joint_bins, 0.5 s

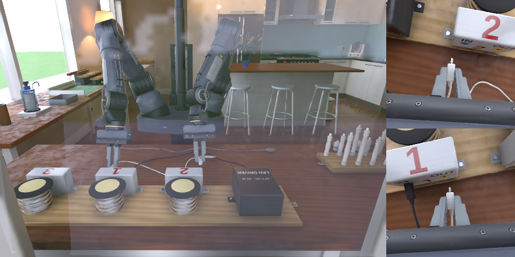R joints -5 42 -8 99 -47 21 44, 573 -220 69, 39 -4 -92, -12 -99 -1, 12. L joints -18 47 -3 97 -54 30 62, 562 90 84, 38 3 -92, 7 -100 0, 12. Torso joints 517. Base. Camera 1311 66 482, -94 0 -35, 0 100 -1

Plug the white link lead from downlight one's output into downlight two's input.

140 130 141 124 129 129 105 0 131 143 132 113 127 124 117 0 128 128 128 128
